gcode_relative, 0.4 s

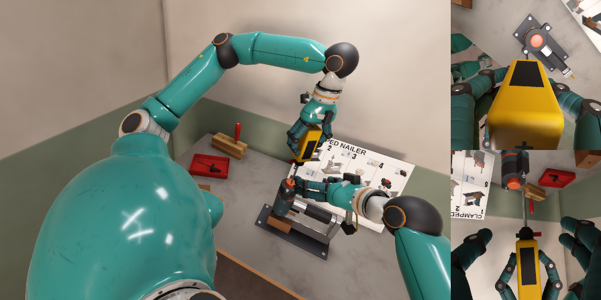R 427 -39 365, 16 84 -53, -98 19 0, 84, tips 0 -51 146, 12 50 147, -12 50 147. L 444 46 411, 0 1 -100, 98 -19 0, 36, tips 0 27 145, 12 -26 147, -12 -26 147. Base. Camera 26 -300 754, 35 71 -61, 92 -38 8

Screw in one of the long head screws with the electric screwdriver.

T1 G91 G1 X0.0 Y0.0 Z0.0 A0.0 B0.0 C0.0 S84.2
T2 G91 G1 X0.4 Y0.4 Z-11.1 A0.3 B0.7 C0.0 S20.8
